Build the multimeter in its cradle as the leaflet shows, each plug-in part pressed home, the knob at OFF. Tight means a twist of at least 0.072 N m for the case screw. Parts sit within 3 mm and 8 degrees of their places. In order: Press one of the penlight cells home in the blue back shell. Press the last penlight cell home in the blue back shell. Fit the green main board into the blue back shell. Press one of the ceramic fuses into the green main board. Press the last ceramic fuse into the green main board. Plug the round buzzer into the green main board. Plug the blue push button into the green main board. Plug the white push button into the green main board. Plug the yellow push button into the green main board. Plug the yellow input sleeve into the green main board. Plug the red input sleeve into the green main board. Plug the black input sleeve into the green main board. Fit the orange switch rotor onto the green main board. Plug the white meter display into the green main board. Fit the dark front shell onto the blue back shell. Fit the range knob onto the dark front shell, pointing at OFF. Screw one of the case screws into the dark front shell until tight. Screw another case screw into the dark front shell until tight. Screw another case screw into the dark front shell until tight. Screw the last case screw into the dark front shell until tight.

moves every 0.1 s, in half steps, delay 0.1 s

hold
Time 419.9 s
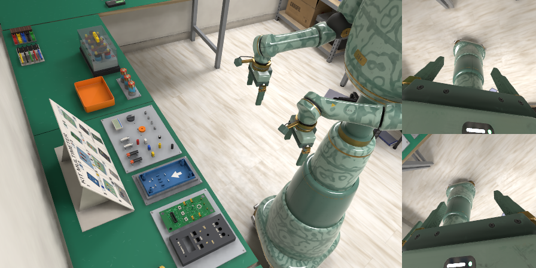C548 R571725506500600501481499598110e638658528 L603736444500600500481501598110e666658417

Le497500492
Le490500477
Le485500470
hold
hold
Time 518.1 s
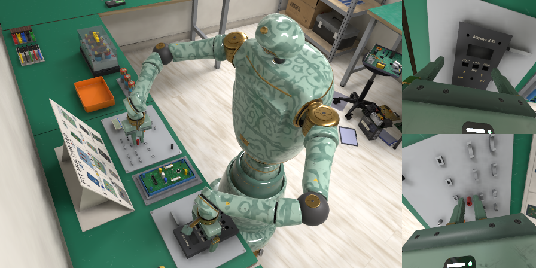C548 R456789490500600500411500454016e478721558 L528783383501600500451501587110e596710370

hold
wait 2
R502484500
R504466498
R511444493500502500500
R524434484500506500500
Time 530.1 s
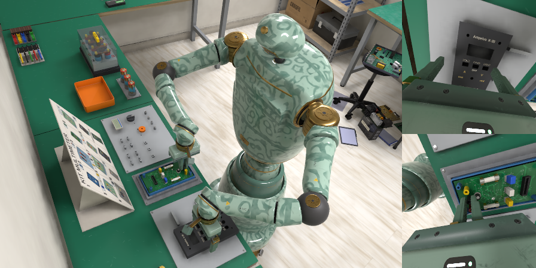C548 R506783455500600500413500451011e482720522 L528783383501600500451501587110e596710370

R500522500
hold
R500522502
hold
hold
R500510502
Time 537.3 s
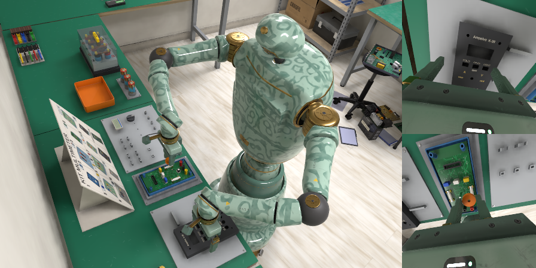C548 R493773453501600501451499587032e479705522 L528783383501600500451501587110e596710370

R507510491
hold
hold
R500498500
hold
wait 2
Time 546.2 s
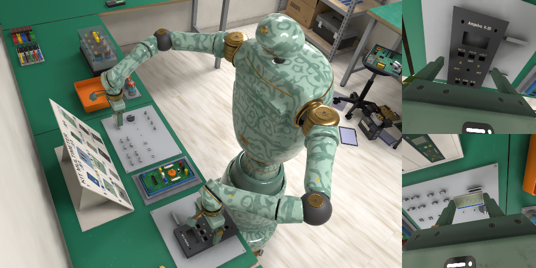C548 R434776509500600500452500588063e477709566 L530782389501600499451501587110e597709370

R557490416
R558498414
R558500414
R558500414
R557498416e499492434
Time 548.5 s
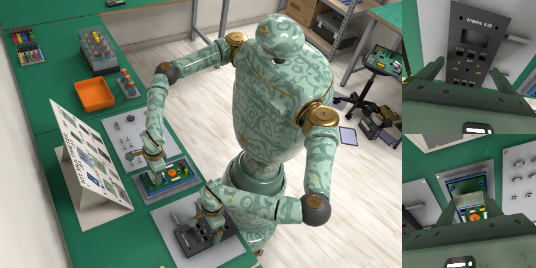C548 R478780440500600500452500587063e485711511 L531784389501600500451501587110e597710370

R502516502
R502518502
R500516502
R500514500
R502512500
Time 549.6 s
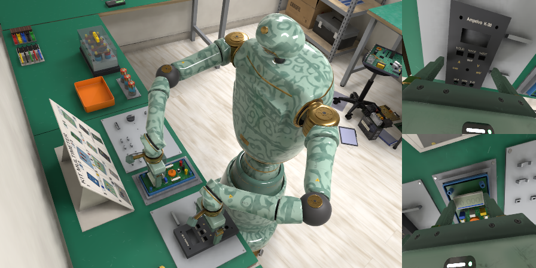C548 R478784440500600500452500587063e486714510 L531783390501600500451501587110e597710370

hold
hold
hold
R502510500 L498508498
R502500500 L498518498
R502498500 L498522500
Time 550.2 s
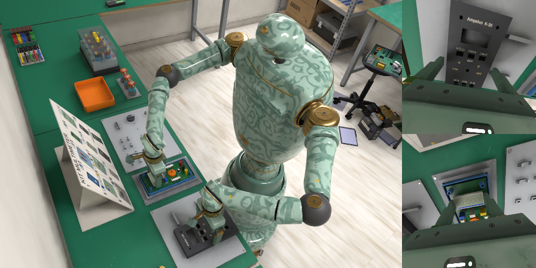C548 R478784440500600500452500587063e486714510 L531785389501600500451501587110e597710370

R502498500500500500510 L500522502
R502498502500500500506 L502520502
L502516500
L502508500500498500500
hold
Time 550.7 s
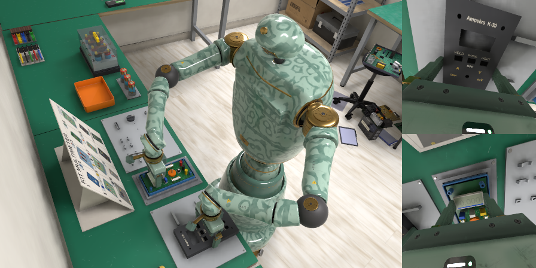C548 R478784440500600500451500587063e486714510 L531790389501600500451501587110e596713371

hold
L500500500500500500460
L500500500500500500460
L500500500498500500460
L500500500498500500490
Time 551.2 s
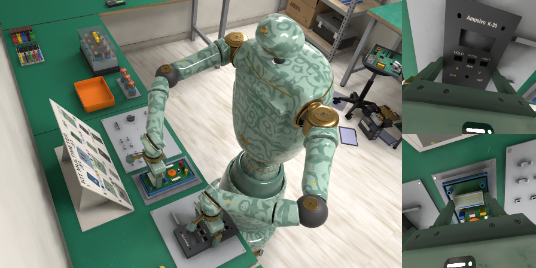C548 R478784440500600500452500587069e486714511 L531790389501600500450501587106e596713371

L500500500500500500490
L502500500500500500490
hold
hold
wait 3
R500484502 L500484502
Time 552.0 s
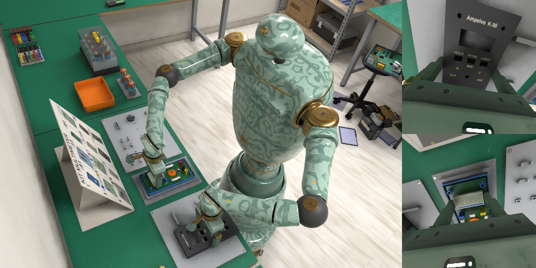C548 R478784440500600500451500587069e486714510 L531790389501600500450501587107e596713371

R497470506 L498468504
R489460529 L493446511
R480462554500500500460 L485432523
R470474577500502500460 L471434547
R462488590500502498462 L457448566
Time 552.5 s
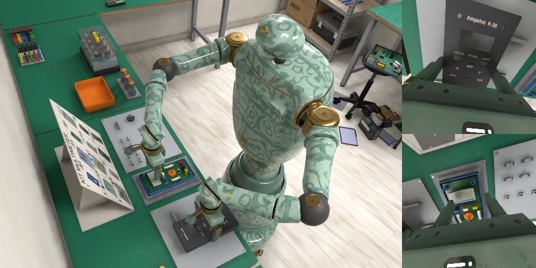C548 R476777446500600500452500587061e482709517 L529780392501600500450501587107e595708370

R459496598 L445470579
R459498598 L443488584
R459500598502502500500 L442496586
R459500598 L442496586
R461500598 L442496586500502502500
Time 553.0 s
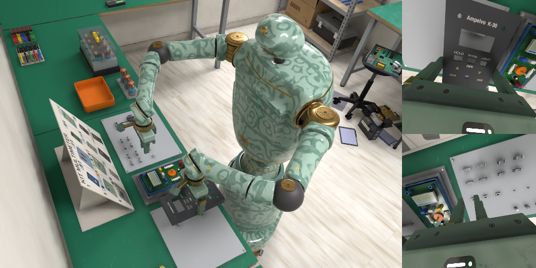C548 R466775471500600500453500588023e475708542 L515773412502600499450502587107e576704378

R461498598 L442496588
R461500598500502500500 L442496586
R461500596 L445496583
R459500596 L450500575
R459500596502502500500 L457504564
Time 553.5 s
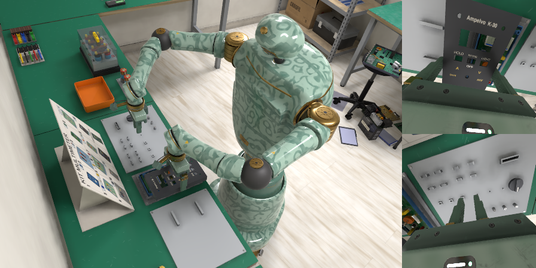C548 R455775498500600499454501589023e477708566 L499772435501600499451502587107e556704395

R461502596 L471510543
R464508593 L485512525
R470524577e518500540 L495508510
R478536556
R487536531
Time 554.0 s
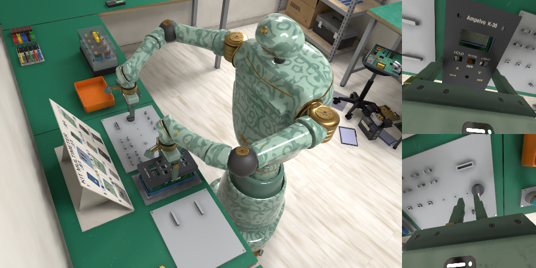C548 R445778523500600500455500589023e483708582 L492775446501600499451501587107e549706405

R495530513500502500500
R500516502
R502504500
hold
hold
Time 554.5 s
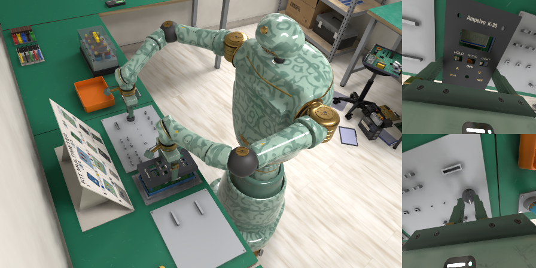C548 R443784527500600500455500589023e483710583 L492775446501600499451501587107e549706405

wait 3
L500502500
L500506500
L500508500502500500500
L500510500
L502510500
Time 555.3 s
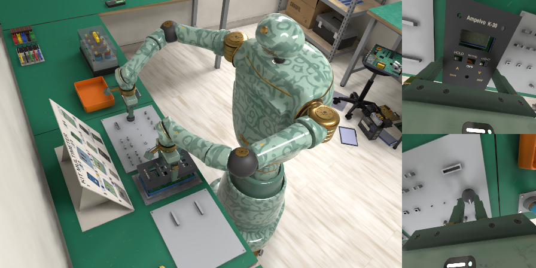C548 R443784527500600500455500589023e483710583 L491776446501600500451501587107e549707405

L502510500
L502510500
L500510500
L500510500
L502510500
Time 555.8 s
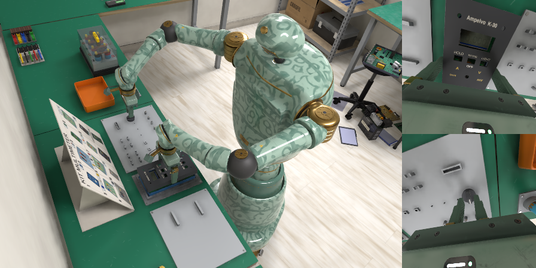C548 R443784527500600500455500589023e483710583 L491780446501600500451501587107e549709406

L502510500
L502510500
L500510502
L500508500
L502508500
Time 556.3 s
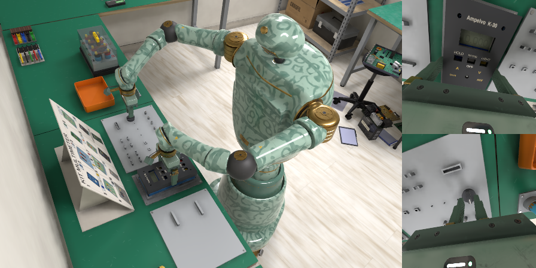C548 R443784527500600500455500589023e483710583 L491783446501600500451501587107e549711406

L502510500
L502510500
L500510500
L500506500
hold
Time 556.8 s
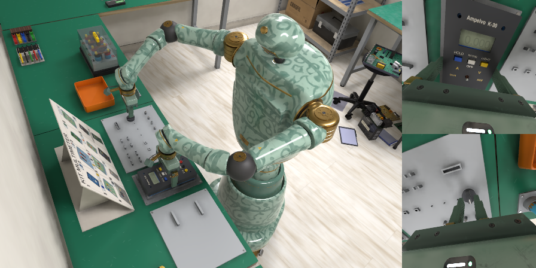C548 R443784527500600500455500589023e483710583 L492786446501600500451501587107e549713406

hold
R502510500 L502502500500500500510
R502520500500498500500
R502522500
R502518500
hold
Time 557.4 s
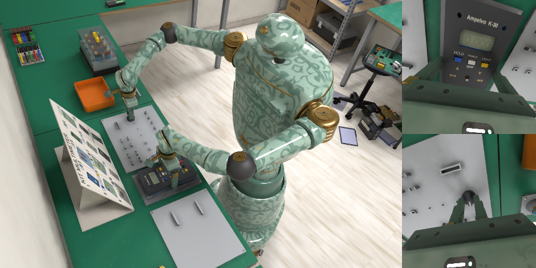C548 R443788527500600500454500589023e483711583 L492786446501600500451501587110e549713407

R500502500
hold
R500498500500500500477
hold
hold
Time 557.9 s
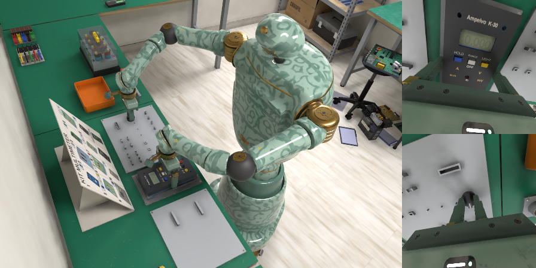C548 R443789527501600500454500589009e483712582 L492786446501600500451501587110e549713407

hold
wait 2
R502484500 L500484500
R504466498500496500500 L500468500
R509444489500486500500 L502450498
R517432476500474500500 L509440493
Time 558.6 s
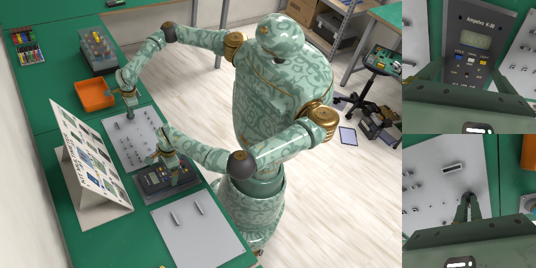C548 R443784527500600500452500588009e483710583 L492782446501600500451501587110e549711406

R531438455500450500500 L524446464
R545452436502426500500 L541462436
R552472425502414500500 L553476419
R553488421500410500500 L555484415
R553498423500408498500 L555486415
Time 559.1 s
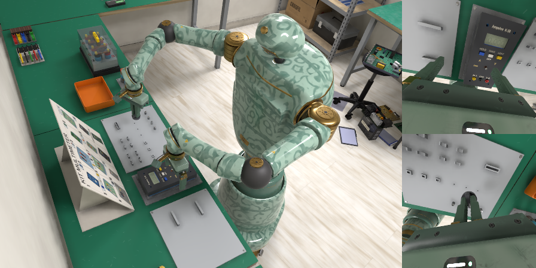C548 R454772511500600501411499545009e481707579 L501771431500600500451500587110e558703394

R553498423500408498500 L555486415
R555498423498410500500 L558486414
R555498423498410500500e487508438 L558486414
R555498423500410500500 L557484416
R553496423500410500500 L555486415
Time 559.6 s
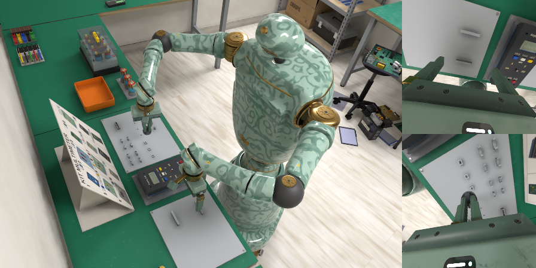C548 R468772490500600501408500461009e477710563 L516767409501600500451500587110e577701378

R553498423498410500500 L555486415
R553498423498410500500 L553486419
R553496423500410500500 L548492429
R552498425500408500500 L541498440
R553500423498408500500 L529506459
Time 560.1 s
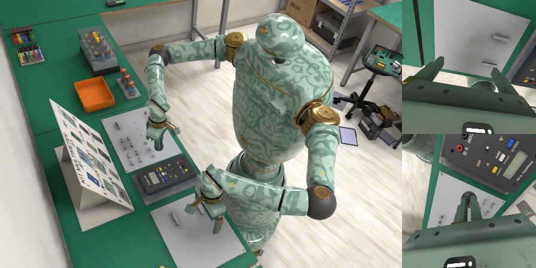C548 R482771469500600501469501405009e476714543 L529764387501600500451500587110e597700370

R550498425498412500500 L517510476
R546502433498422502500 L507508491
R540506444498432502500
R528510463500452500500
R517512478500472500500
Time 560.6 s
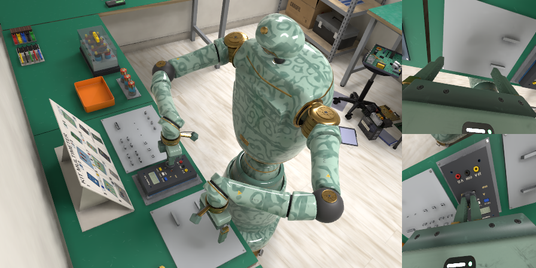C548 R494772451500600501541500409009e481719523 L533766383501600500451500587110e602701368

R507508491498488500500 L500498500
R502502498
hold
hold
hold
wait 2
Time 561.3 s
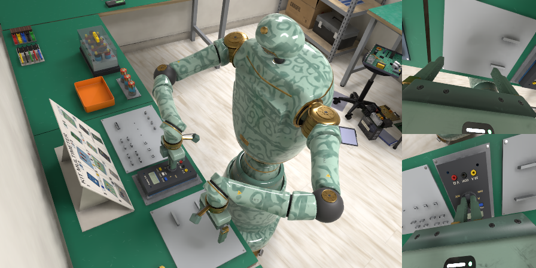C548 R495774449500600500548500412009e483721520 L532765383501600500451500587110e602701368

R502508502
R502516502502498500500
R502518502
R502514500
R500512500
R500512500
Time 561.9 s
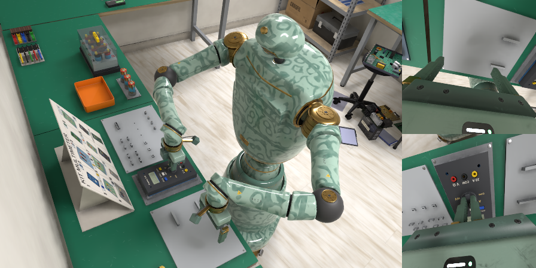C548 R495777449500600501549501413009e484723520 L532765383501600500451500587110e602701368

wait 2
L500500500
hold
R502508502
R502512502
R502516502
R502520502
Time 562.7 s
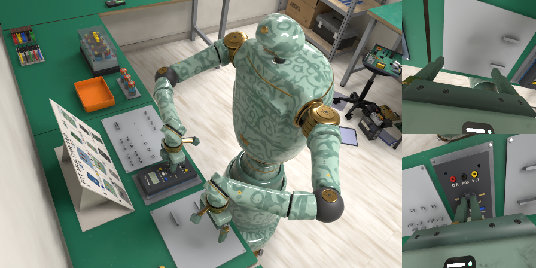C548 R495778449500600500549501413009e484724520 L533765383501600500451500587110e602701368

R502524502
hold
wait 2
R502512502
R502502502
R502500502
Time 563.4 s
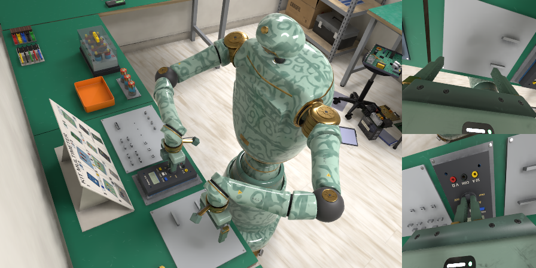C548 R495778449500600500549501413009e484724520 L533765383501600500451500587110e602701368

R502500502500500500510
R502500500500500500508
hold
hold
hold
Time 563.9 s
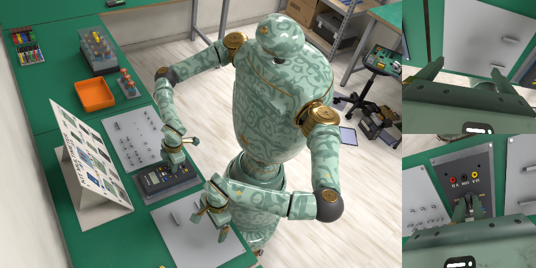C548 R495779449500600500549500413017e484724520 L533765383501600500451500587110e602701368

hold
R500484502
R499470506
R491466529500494500500
R480472556500484500503
R469484579500478500500
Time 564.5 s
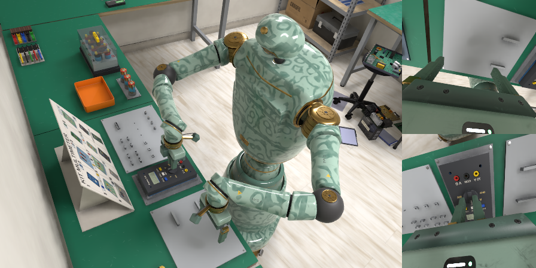C548 R494774452500600500550500414017e482721522 L533765382501600500451500587110e602701368

R466496593500474500500e482510593
R465502599502472500500e489514599
R465502601502472498500
R465502601502474498500
R465502601500474500500
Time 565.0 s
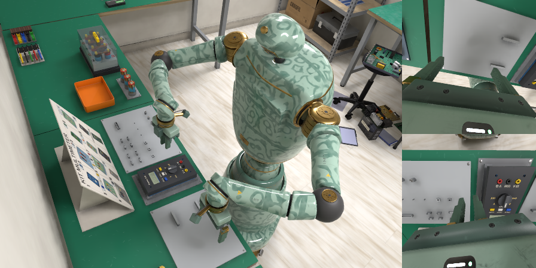C548 R486772476500600500569500428020e478722547 L533765383501600500451500587110e602701368

R465502601500472500500
R465504599502472500500
R465512597502474500500
R468522589502476500500
R476540570500482500500
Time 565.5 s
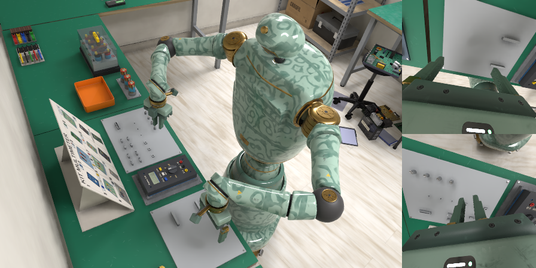C548 R476773503500600500585500448020e482722574 L533765383501600500451500587110e602701368

R485552545500488500500
R491548523502494500500
R497534508
R500516502500498500500
hold
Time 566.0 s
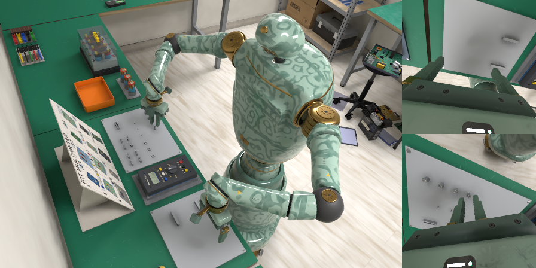C548 R472784514500600501590500456020e487725584 L533765383501600500451500587110e602701368

hold
hold
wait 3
R502508500
R502516500
R500516500
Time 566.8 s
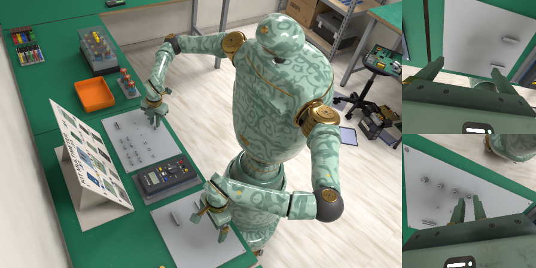C548 R472785514500600501590500457020e488726584 L533765383501600500451500587110e602701368

R500514500
hold
R500502500
hold
R500500500500502500480
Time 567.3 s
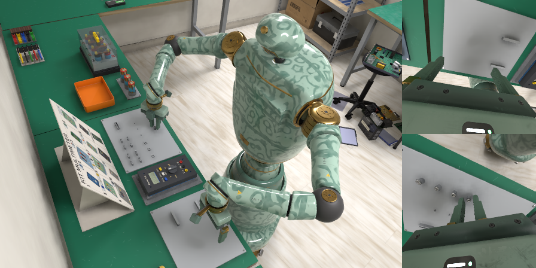C548 R472789514500600501590500457020e488727583 L533765383501600500451500587110e602701368

hold
R502498500
hold
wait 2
R500486500
R500468498500498500500
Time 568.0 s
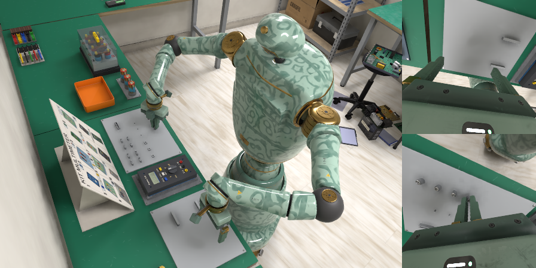C548 R472788514500600501590500457007e488727583 L533765383501600500451500587110e602701368

R501448492
R502434482500496500500
R503432456500490500500
R505442432500486500500
R505464414500482500500
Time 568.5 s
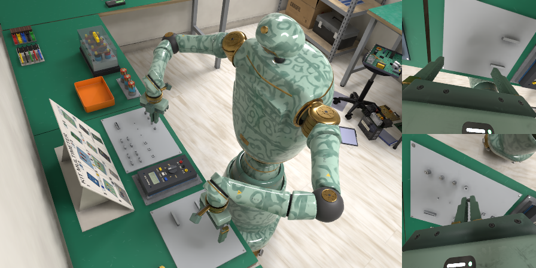C548 R472775508500600500592500460007e484722579 L533765383501600500451501587110e602701368

R506486404500480500500
R507496400500480500500
R507498398500478500500
R505500398498478502500
R505500398498480502500
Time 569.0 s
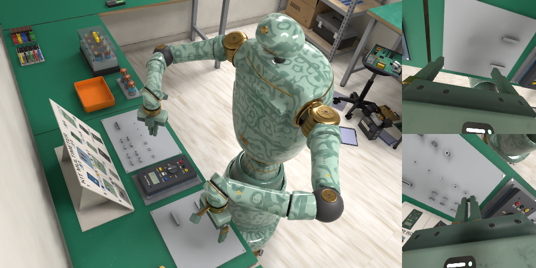C548 R474770483501600501598500478007e478723554 L532765383501600500451501587110e602701368

R507500400498480502500
R507500400498478502500
R507500400498478500500
R505500400498478500500
R505502400498480502500
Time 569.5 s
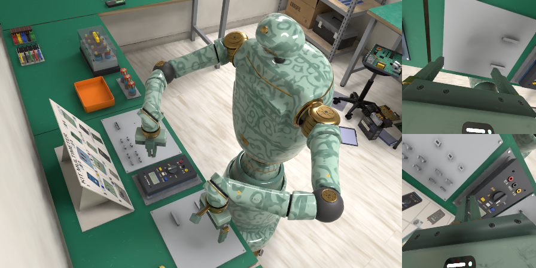C548 R475770455501600501600499498007e482724526 L533765383501600500451501587110e602701368

R505506402498480502500
R505514414498482502500
R503522434498486502500
R500526460498492502500
R500524482498496502500
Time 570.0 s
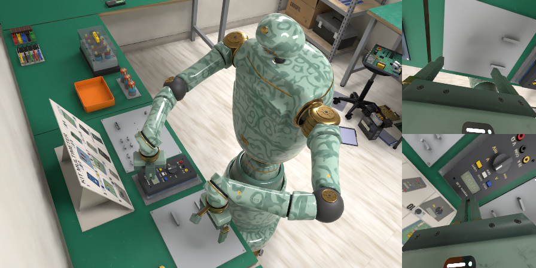C548 R476773431501600501599499515007e495722501 L533765382501600500451501587110e602701368

R500516496
hold
R500502502
hold
hold
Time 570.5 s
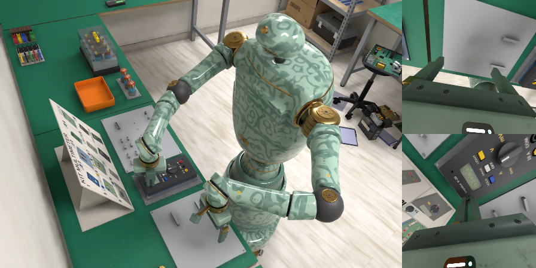C548 R476776429500600500599500517007e497722498 L533765383501600500451500587110e602701368

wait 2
R500506500
R500512500
R500512500
R500510500
R502510500
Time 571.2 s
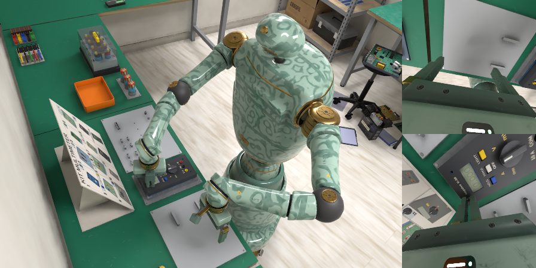C548 R476779429500600501599500517007e498723498 L533765383501600500451500587110e602701368

R502508500
hold
R500500502
hold
hold
R500500500500518500500
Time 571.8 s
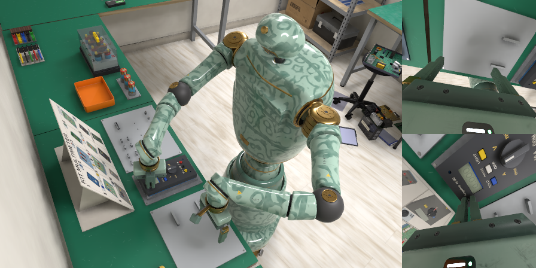C548 R476780429500600500599500517008e498724498 L533765383501600500451500587110e602701368

R500498500500540500500
R500498500500568500500
R500498500500590500500
R500498502500602500500
R500498502500604500500
